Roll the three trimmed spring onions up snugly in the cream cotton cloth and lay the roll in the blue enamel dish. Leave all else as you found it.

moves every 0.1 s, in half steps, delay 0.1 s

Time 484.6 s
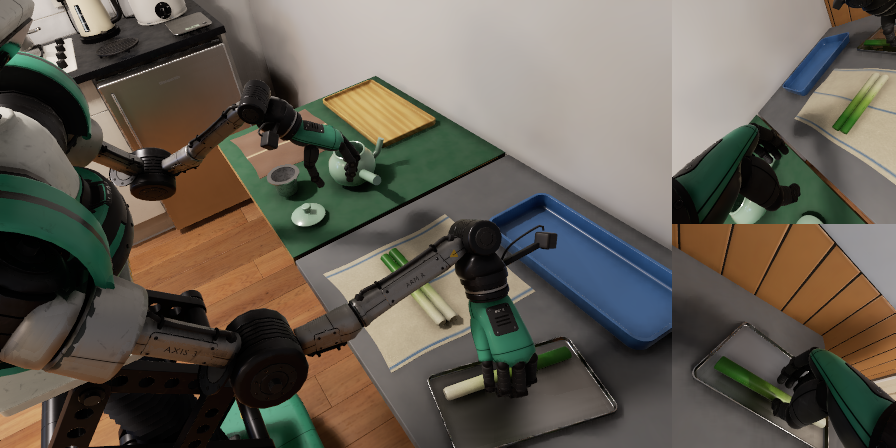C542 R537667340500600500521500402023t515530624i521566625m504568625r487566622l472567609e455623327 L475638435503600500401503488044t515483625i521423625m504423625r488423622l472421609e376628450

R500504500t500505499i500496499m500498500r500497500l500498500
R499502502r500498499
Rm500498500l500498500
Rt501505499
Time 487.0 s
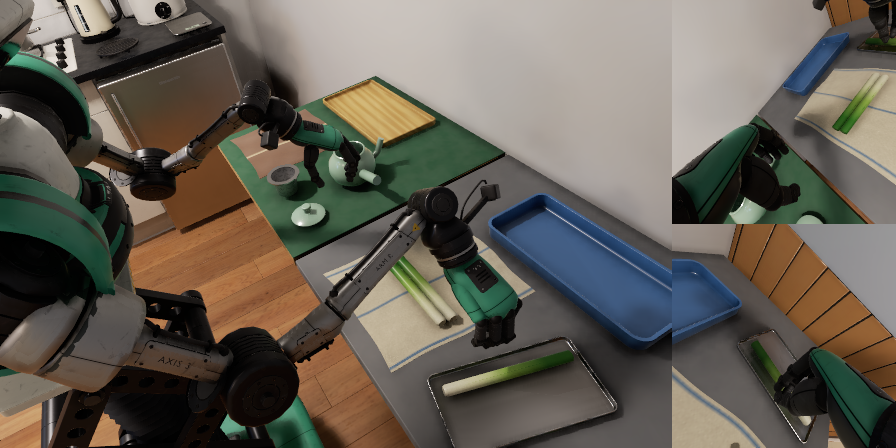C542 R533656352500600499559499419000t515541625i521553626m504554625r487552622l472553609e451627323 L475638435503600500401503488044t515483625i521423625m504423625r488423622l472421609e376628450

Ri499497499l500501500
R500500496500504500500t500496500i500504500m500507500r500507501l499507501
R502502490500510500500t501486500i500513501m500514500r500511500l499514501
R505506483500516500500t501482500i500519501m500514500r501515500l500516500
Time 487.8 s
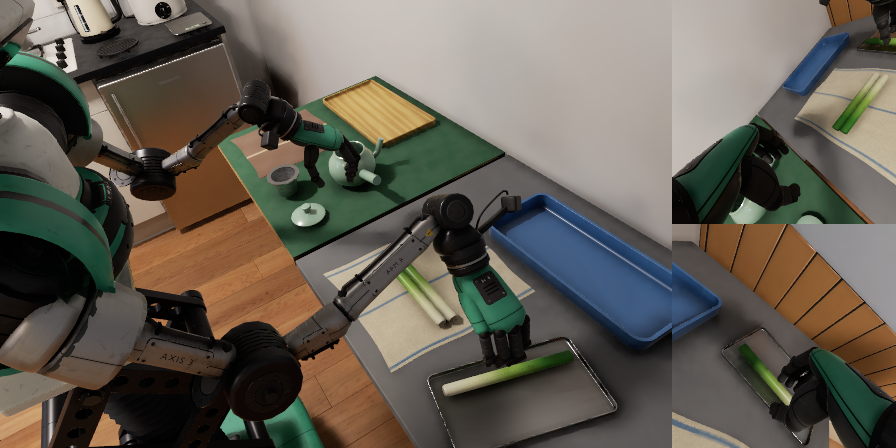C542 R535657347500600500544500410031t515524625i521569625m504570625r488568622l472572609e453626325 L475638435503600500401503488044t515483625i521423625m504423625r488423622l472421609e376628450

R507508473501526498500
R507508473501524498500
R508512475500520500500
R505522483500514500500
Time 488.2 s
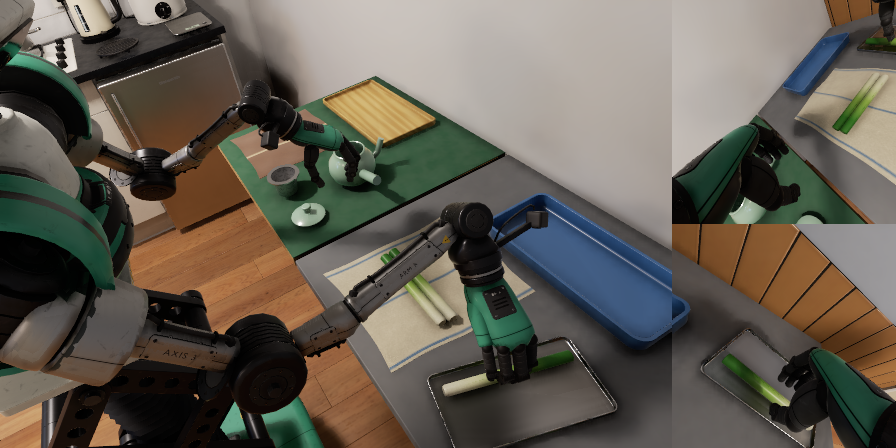C542 R537659341500600500527500404032t515523625i521570626m504570625r487571622l473573609e455624326 L475638435503600500401503488044t515483625i521423625m504423625r488423622l472421609e376628450

R502530490500510500500
R501534494
R502532496
R501524498
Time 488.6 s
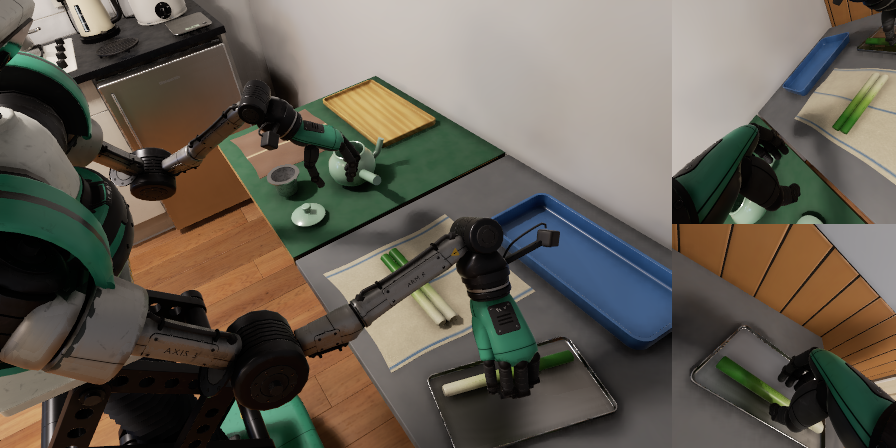C542 R538666339500600500522500402032t515523625i521570626m504570625r487571622l473573609e455623327 L475638435503600500401503488044t515483625i521423625m504423625r488423622l472421609e376628450

R500514500
R500506500
hold
hold
Rt500506500i500495500m500495500r500495500l500496500
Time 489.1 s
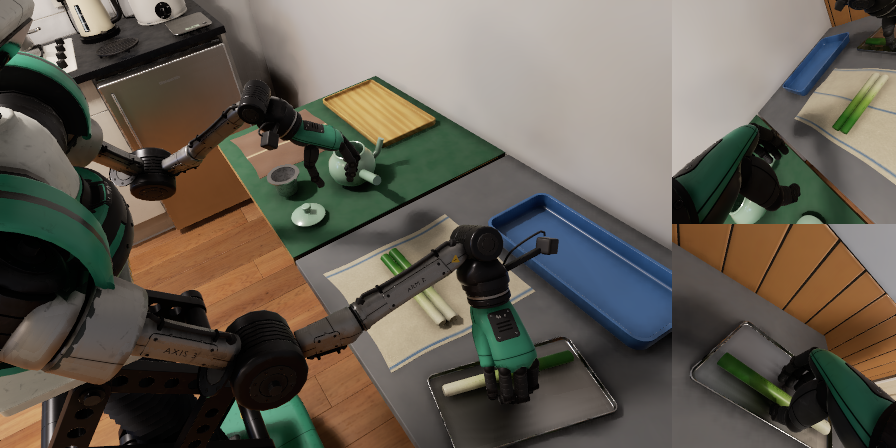C542 R538669339500600500522500402032t515523625i521570626m504570625r487571622l473573609e455623327 L475638435503600500401503488044t515483625i521423625m504423625r488423622l472421609e376628450

Ri500494500l500495500
Rt500506500i500494500m500495500r500495500l500495500
Rt500505500i500493500m500495500r500495500l500495500
Rt500505500i500494500m500495500r500495500l500495500
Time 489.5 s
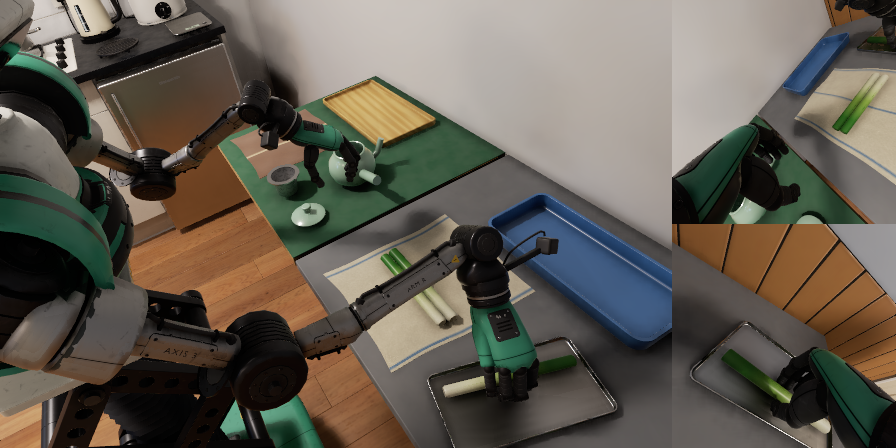C542 R538668339500600500522500402022t515529625i521565626m504565625r487565622l472568609e455623327 L475638435503600500401503488044t515483625i521423625m504423625r488423622l472421609e376628450

Rt500505500i500493500m500495500r500495500l500495500
Rt500500499i500498499m500494499r500495500l500495500
Rt500506498i500495498m500499499r500493500l500493500
Rt500512497i500494498m500499499r500498499
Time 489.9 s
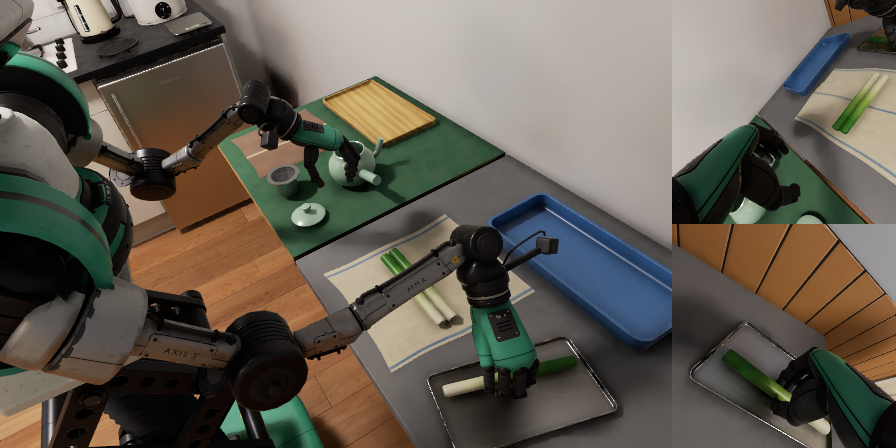C542 R538668339500600500522500402017t515529625i521561626m504560626r487560622l472561609e455623327 L475638435503600500401503488044t515483625i521423625m504423625r488423622l472421609e376628450

Rt501519495i500492498m500499499r500498499
R500502500m500498499r501497499
R500504500t501517495r501498499
Rt501516495i499491497m500497499r501497499
R500506500
hold
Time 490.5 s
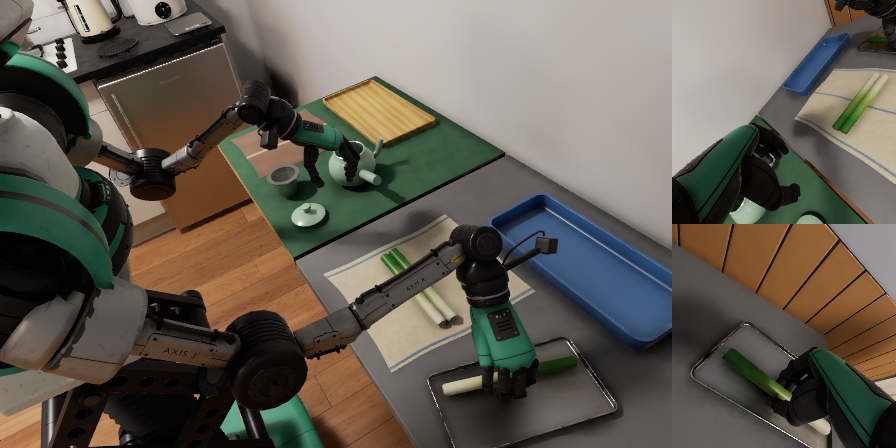C542 R538669339500600500522500402015t516531625i521560626m504560625r488559622l472556609e455623327 L475638435503600500401503488044t515483625i521423625m504423625r488423622l472421609e376628450

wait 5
R500496500
R499484502
R499460502
R499442502500498500500
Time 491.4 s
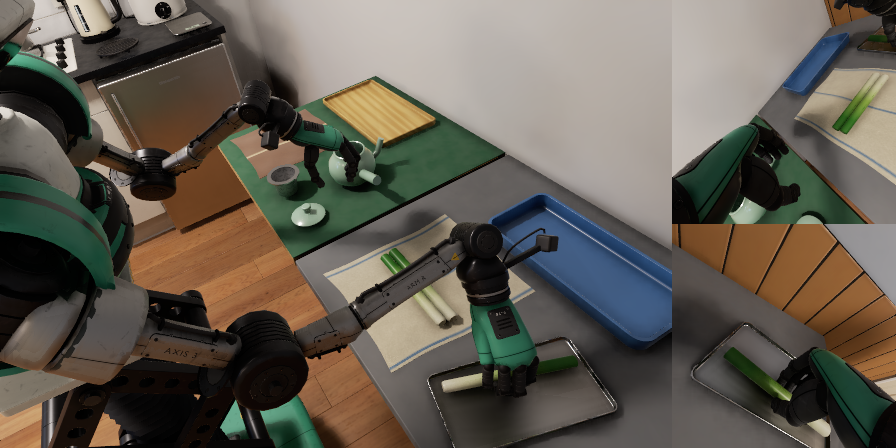C542 R538667339500600500522500402015t516531625i521561626m504560625r488559622l472556609e455623327 L475638435503600500401503488044t515483625i521423625m504423625r488423622l472421609e376628450

R496446509500490500500
R494460519500482500500
R490480528500472500500
R489492537500466500500
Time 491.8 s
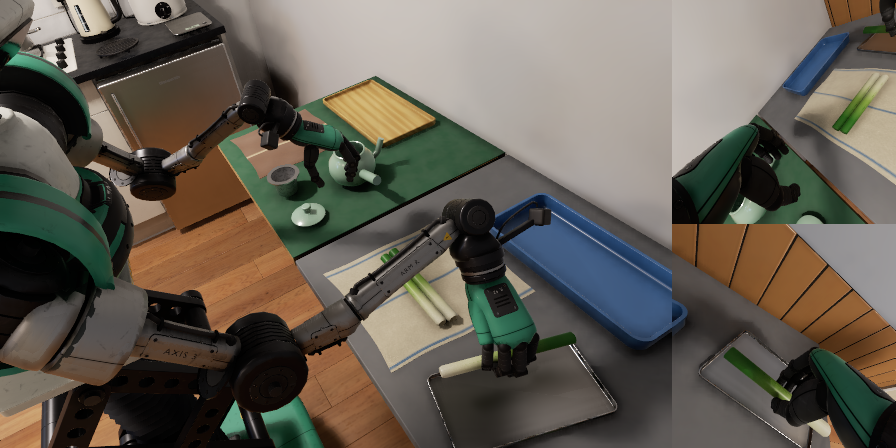C542 R537657342500600500531500405015t516531625i521561626m504560625r488559622l472556609e455623326 L475638435503600500401503488044t515483625i521423625m504423625r488423622l472421609e376628450

R487500540500462500500
R487500540500462500500e485514485
R485500539500462500500e486512483
R485500539500462500500
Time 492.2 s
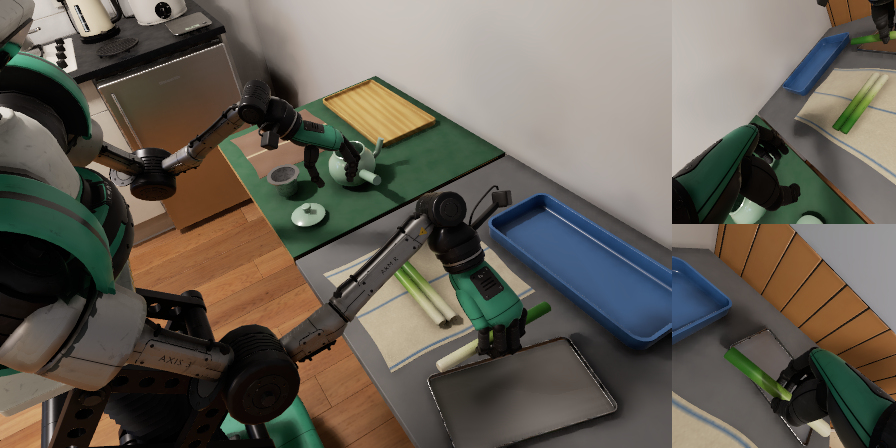C542 R534656351500600500555500417015t516531625i521561626m504560625r488559622l472556609e451627324 L475638435503600500401503488044t515483625i521423625m504423625r488423622l472421609e376628450

R487500540500462500500
R487500540500462500500
R487500540500462500500e496506479
R487500540500462500500e499504476
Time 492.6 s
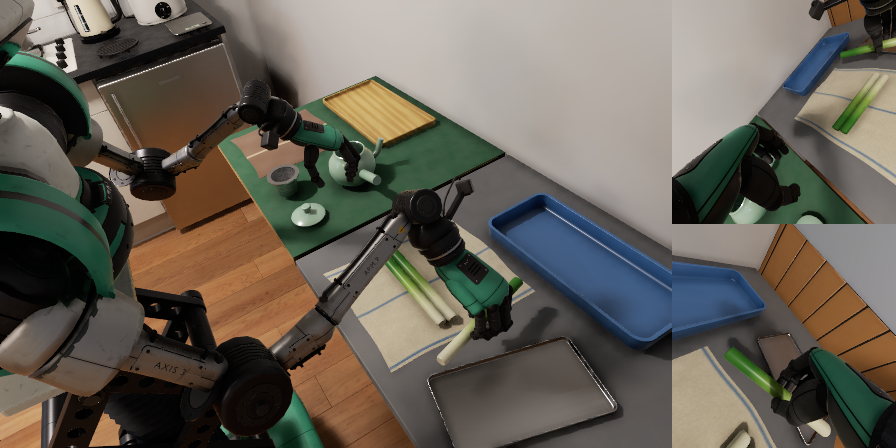C542 R531656359500600500576500435015t516531625i521561626m504560625r488559622l472556609e449629322 L475638435503600500401503488044t515483625i521423625m504423625r488423622l472421609e376628450

R487500540502462501500
R487498540502462501500
R487498540500462500500
R487500540500462500500
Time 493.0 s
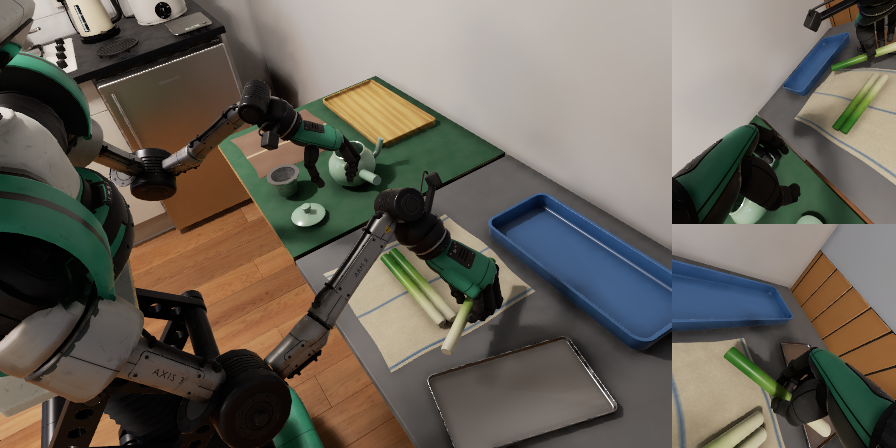C542 R528657368500600500591500459015t516531625i521561626m504560625r488559622l472556609e448629318 L475638435503600500401503488044t515483625i521423625m504423625r488423622l472421609e376628450

R486500542502460501500t499516495m500498499
R485500539502462501500
R485500539501462498500
R487500540501462498500
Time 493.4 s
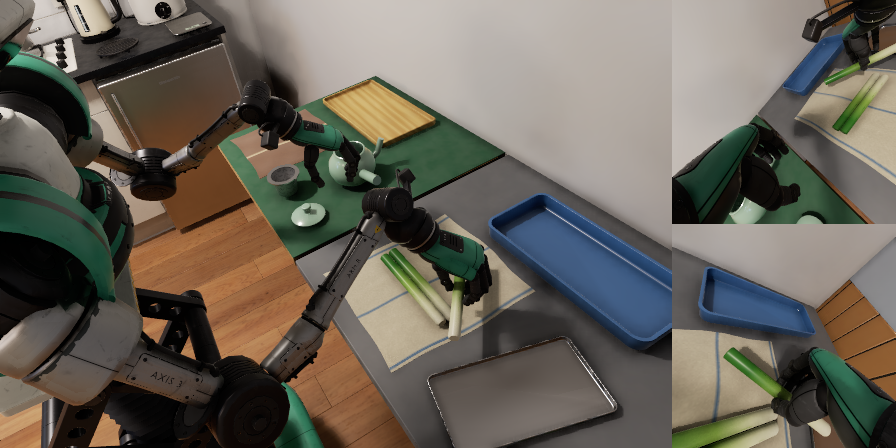C542 R525657376500600500599500486015t516531625i521561626m504560625r488559622l472556609e447630316 L475638435503600500401503488044t515483625i521423625m504423625r488423622l472421609e376628450

R487498540500462500500
R487498540502462501500
R487500540502462501500
R487500540500462500500
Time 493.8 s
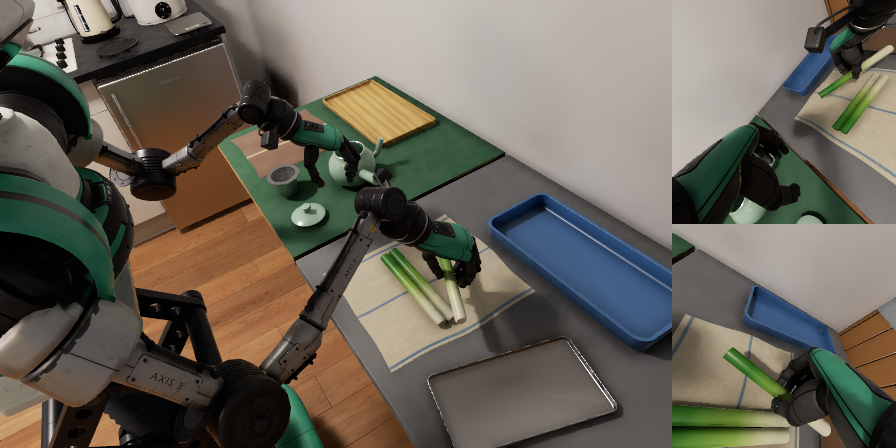C542 R522657385500600500599500515015t516531625i521561626m504560625r488559622l472556609e448630315 L475638435503600500401503488044t515483625i521423625m504423625r488423622l472421609e376628450

R487498540500462500500
R488502538502464501500
R491514527502474501500
R494524515500484500500
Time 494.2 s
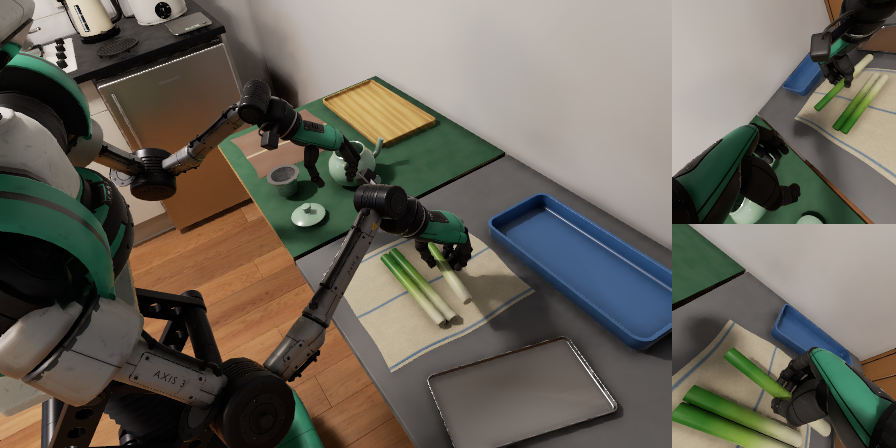C542 R519657393500600500592500540015t516531625i521561626m504560625r488559622l472556609e450629315 L475638435503600500401503488044t515483625i521423625m504423625r488423622l472421609e376628450

R497520507
hold
hold
hold
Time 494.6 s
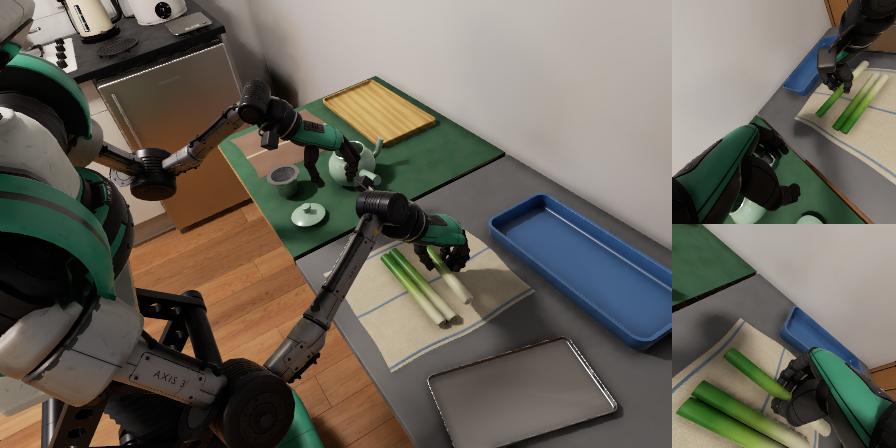C542 R519661394500600500590500544015t516531625i521561626m504560625r488559622l472556609e449629315 L475638435503600500401503488044t515483625i521423625m504423625r488423622l472421609e376628450

hold
R498510499502492501500
R496524498500484500500e502498481
R499532497500486500500
R501530498500492500500t500512497i500493498m500499500
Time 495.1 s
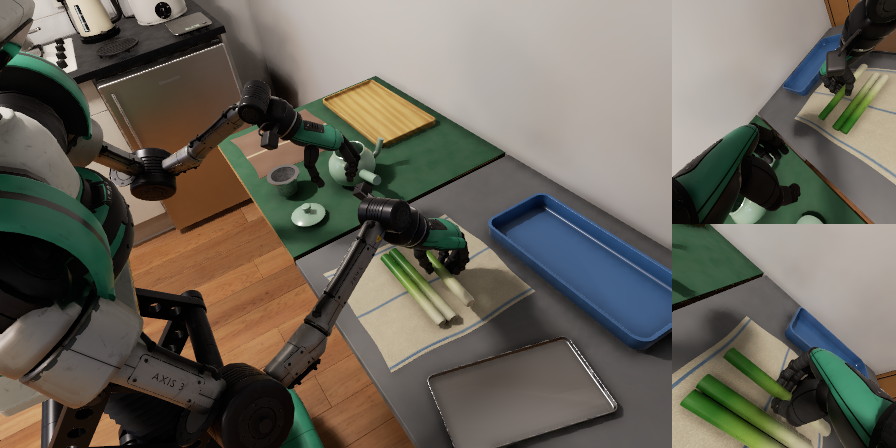C542 R518664394500600500586500550015t516531625i521561626m504560625r488559622l472556609e449629313 L475638435503600500401503488044t515483625i521423625m504423625r488423622l472421609e376628450

R498524499t500504499i500498499r500499500
R498514499t500499500i500501500m500501500r500501500l500501500
Rt500499500i500501500m500501500r500502500l500502500
Rt500498500i500502500m500502500r500502500l500503500
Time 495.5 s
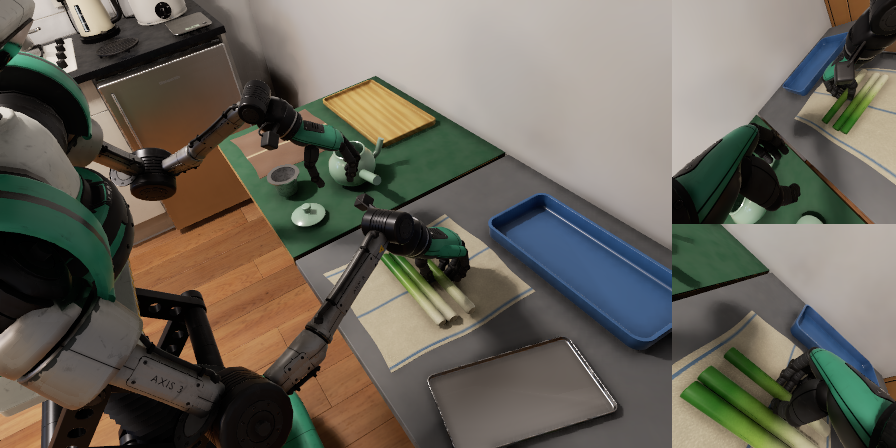C542 R519668394500600500585500552017t516529625i521562626m504561625r488560622l472557609e449629312 L475638435503600500401503488044t515483625i521423625m504423625r488423622l472421609e376628450

R500500500t500498500i500502500m500503500r500503500l500503500
Rt500495500i500506500m500506500r500507500l500507500
Rt499494500r500508500l500511500
Rt499494499
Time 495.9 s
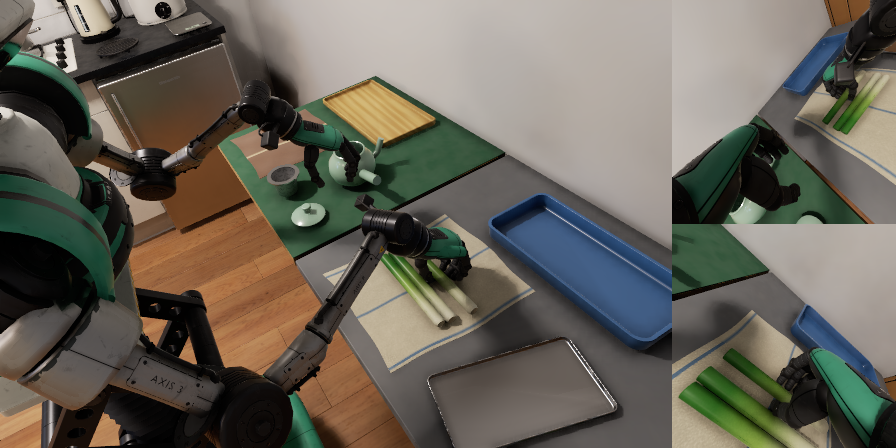C542 R519669394500600500585500552024t516527625i521566626m504566625r488565622l472563609e449629312 L475638435503600500401503488044t515483625i521423625m504423625r488423622l472421609e376628450

Rr500502499l500506500
Rt500499499i500500499
Rt500501500
Rm500501500
R499496502498502504500
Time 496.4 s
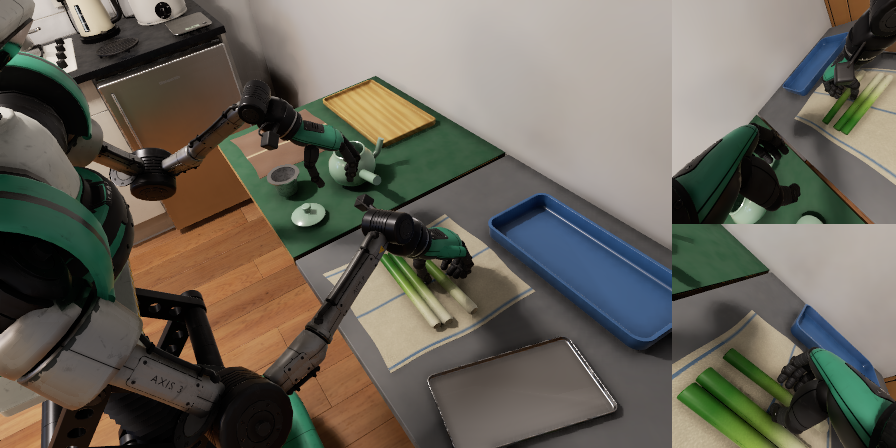C542 R519669394500600500585500552030t515523624i521568625m504568625r488569621l472571609e449629312 L475638435503600500401503488044t515483625i521423625m504423625r488423622l472421609e376628450

R498494504497504507500i500502500m500502500r500502500l500502500
R501490507492506514500
R503486508489508521500t500498500i500503500m500502500r500503500l500503500
R501484507487510525500
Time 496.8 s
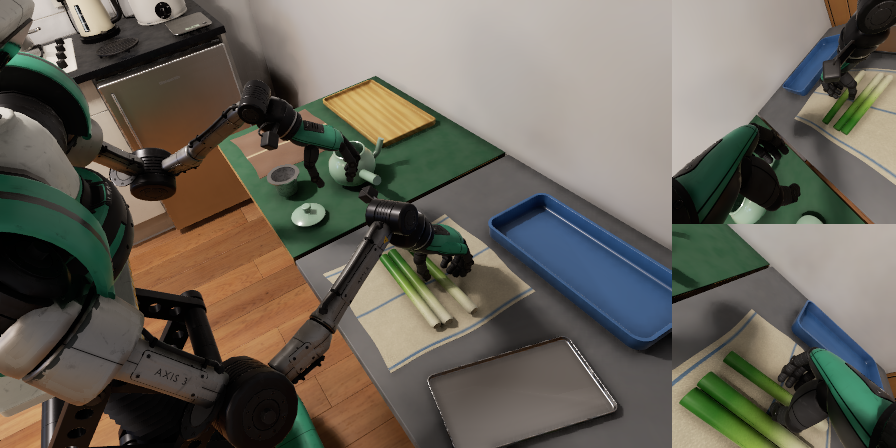C542 R518667395492600496587509549031t515524624i521570625m504570625r488570621l472572609e451628315 L475638435503600500401503488044t515483625i521423625m504423625r488423622l472421609e376628450

R496486505488510523500
R487490499492506514500
R478496491495504507500
R471500486
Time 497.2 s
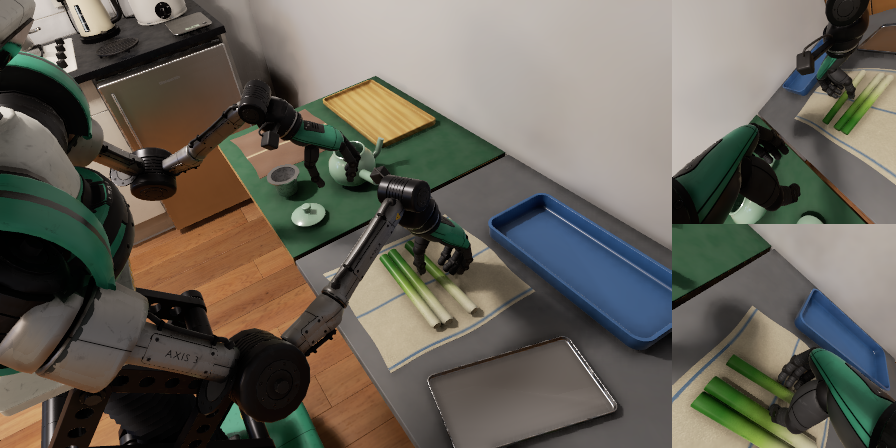C542 R516665395479597489587524543034t515522624i521572625m504571625r488572621l472574609e455624322 L475638435503600500401503488044t515483625i521423625m504423625r488423622l472421609e376628450

R471498486500500500500
R475492487502500496500
R481484488503500493500m500501500
R485472478507498488500
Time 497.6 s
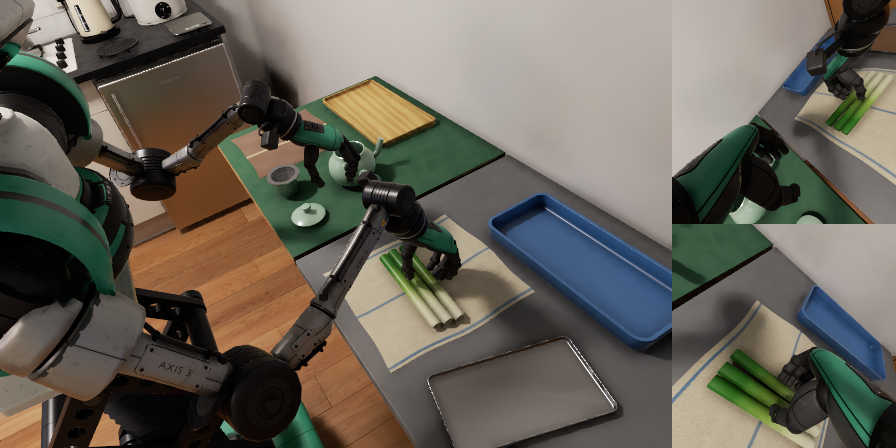C542 R511664392480598490588522542034t515522624i521572625m504571625r488572621l472574609e452627318 L475638435503600500401503488044t515483625i521423625m504423625r488423622l472421609e376628450

R486462466510498482500t500497500i500503500m500503500r500503500l501503500
R479464441510496481500
R470474418509494480500t500497500m500503500r500503500l500503500 L499500497
R467484410508492482500t500497500i500502500m500503500r500503500l500503500 L501506487500498500500
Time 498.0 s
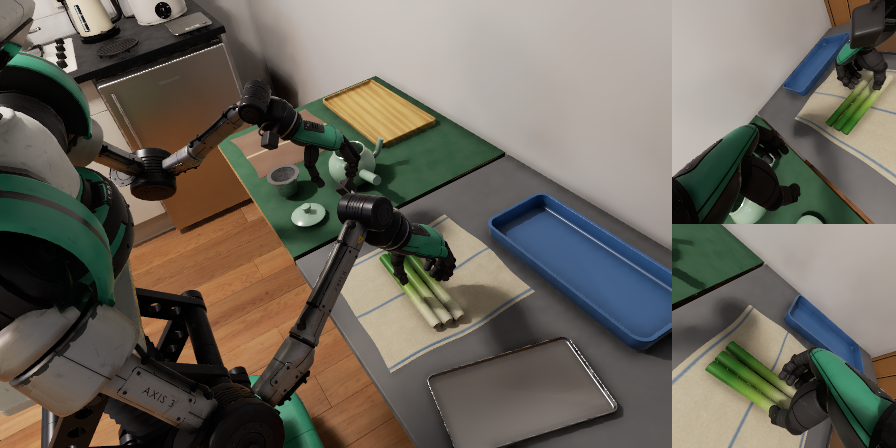C542 R508657383493600497589508545039t515520624i521574625m504574625r488575621l473576609e447630307 L475638435503600500401503488044t515483625i521423625m504423625r488423622l472421609e376628450

R468488417506492485500i500502500 L501514472500494500500
R476494433504494491500 L502530449500488500500
R483502449 L504542430500484500500
R489506460500498500500e483482454 L506552415499482502500
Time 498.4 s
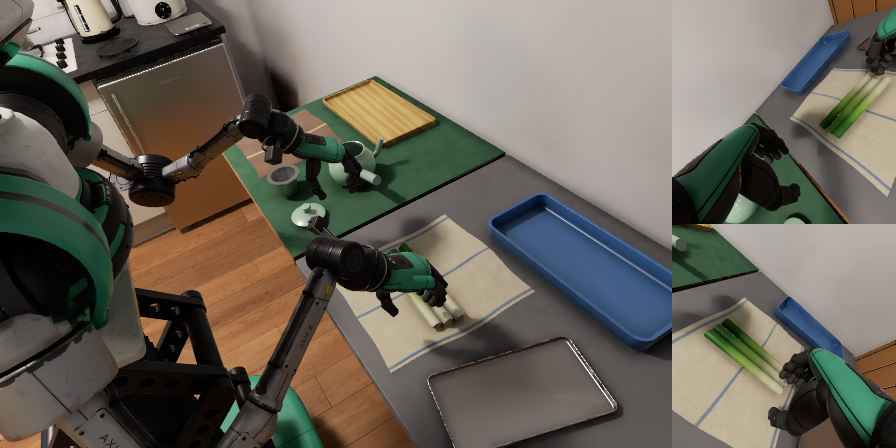C542 R502655367503600501587497550044t515518624i521576625m503576625r488577621l473579609e437629286 L476642427503600500402503482044t515483625i521423625m504423625r488423622l472421609e376630447

R490508463499496502500e487482460 L505554411499482502500
R491506466e486484466 L505552411500482500500
R492506468499498502500 L505548417502482501500e520506469
R495502476 L503536436500486500500e525494498
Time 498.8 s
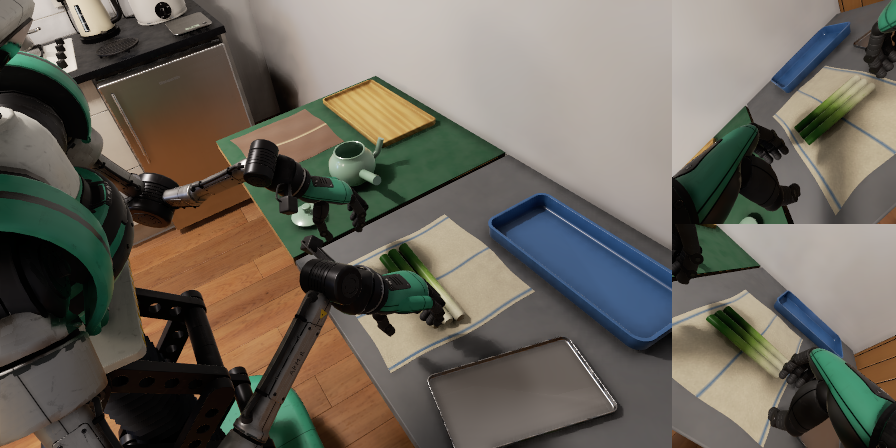C542 R500657360502600501586497551044t515518624i521576625m503577625r488577621l473579609e433626277 L477653409502600500405502469044t515483625i521423625m504423625r488423622l472421609e378634435

R496504485499498502500 L501522461500492500500e521490511
L501510483e512494507
hold
L500500500
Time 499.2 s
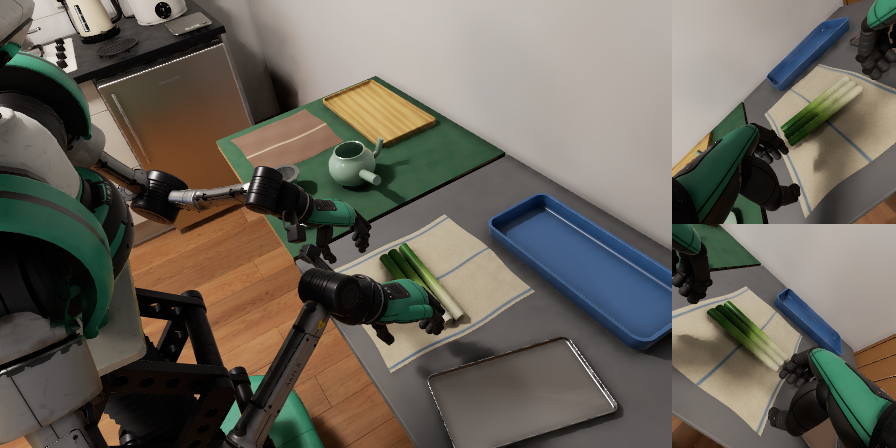C542 R500657357501600501585498552044t515518624i521576625m503577625r488577621l473579609e431624274 L477658402502600501407502464044t515483625i521423625m504423625r488423622l472421609e382633435

hold
R498500499 L500502500
R498508499 L498508499
R496520498 L496520498
R493536495499500502500 L494536498499498502500
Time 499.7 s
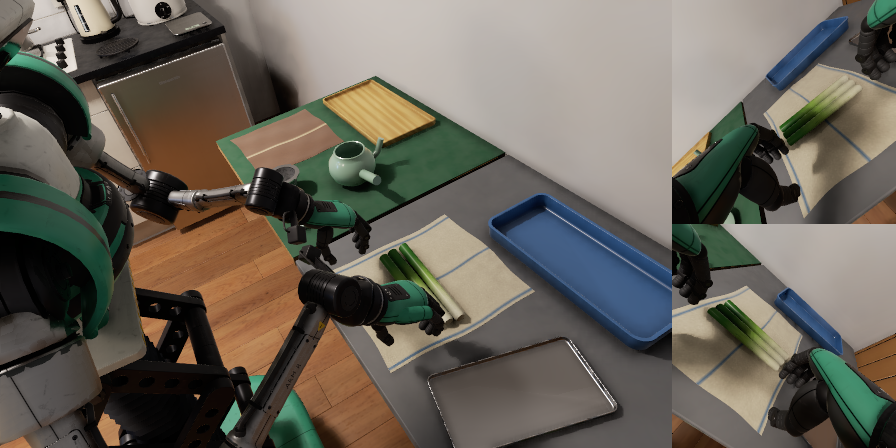C542 R499658357501600501585498552044t515518624i521576625m503577625r488577621l473579609e431624274 L477659402502600501407502464044t515483625i521423625m504423625r488423622l472421609e382633435

R492546494 L493546495
R493544497 L493544495499500502500
R496536498 L496538498
R499524497 L498524499
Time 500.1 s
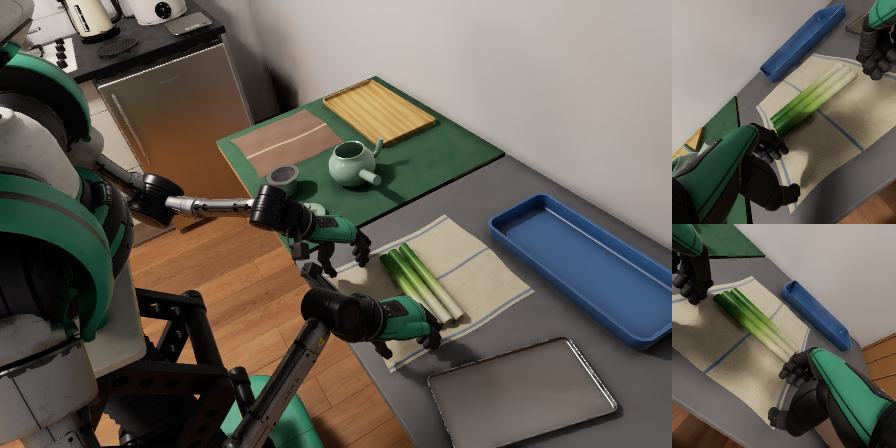C542 R498667356500600501585499552044t515518624i521576625m503577625r488577621l473579609e428625273 L476668401500600500407500464044t515483625i521423625m504423625r488423622l472421609e379634434

R500516500 L500514500
L500506500
hold
R500502500
